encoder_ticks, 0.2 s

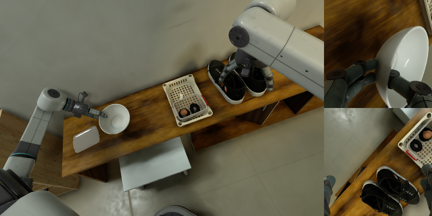R joints 93 5 -74 79 67 -99 -21, 683 59 297, 0 0 -100, 0 100 0, 126, tips 0 -75 146, 12 74 147, -12 74 147. L joints -2 42 37 68 -96 86 -129, 421 613 105, 30 -49 -82, 9 -84 54, 0, tips 0 7 145, 12 -6 145, -12 -9 145. Torso joints 71. Camera 279 47 783, 37 39 -85, 47 -86 -20
3102,2101,1201,2941,2813,925,1812,126,0,-75,146,12,74,147,-12,74,147,2026,2523,2466,2820,950,3021,584,0,0,7,145,12,-6,145,-12,-9,145,71

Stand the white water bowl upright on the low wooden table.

3102,2102,1201,2942,2813,925,1812,126,0,-75,146,12,74,147,-12,74,147,2078,2563,2420,2675,968,3080,555,0,0,-13,133,12,6,139,-12,10,136,72
